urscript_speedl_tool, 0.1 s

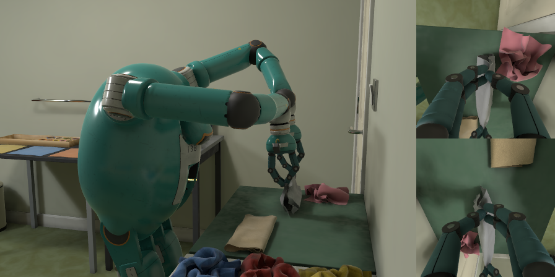R 230 375 1370, 10 100 -2, -95 10 28, 0, tips 0 -8 146, 12 4 147, -12 4 147. L 285 374 1555, 11 99 -3, 95 -12 -27, 0, tips 0 8 145, 12 -4 147, -12 -3 147. Base. Camera 1299, 0 17 98, 100 1 0

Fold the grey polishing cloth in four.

speedl(in_tool([0.001, 0.065, 0.056, 0.16, 0.02, 0.00]), a=5) # right
rq_move(255) # right
set_thumb([0.000, 0.000, 0.000]) # right
set_index([0.000, 0.000, 0.000]) # right
set_middle([0.000, 0.000, 0.000]) # right
speedl(in_tool([0.001, -0.063, 0.052, -0.12, 0.03, 0.00]), a=5) # left
rq_move(255) # left
set_thumb([0.000, 0.000, 0.000]) # left
set_index([0.000, 0.000, 0.000]) # left
set_middle([0.000, 0.000, 0.000]) # left
set_base([0.000, 0.000, 0.00])
